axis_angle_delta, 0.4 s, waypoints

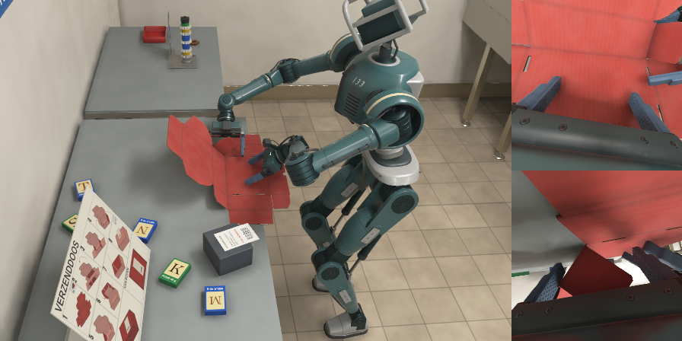R 523 -109 831, 5 85 -53, -100 4 -3, 110. L 442 -8 818, 77 -16 -62, -21 -98 0, 110. Base. Camera 651 1480 1985, -12 -78 -61, -99 12 4

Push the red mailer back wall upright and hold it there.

right position: -1.8 2.0 -1.8; rotation: -0.27 0.30 0.91 0.5
left position: -0.2 0.1 -0.9; rotation: 0.21 0.98 0.00 1.4
base: 0.0 0.0 0.0
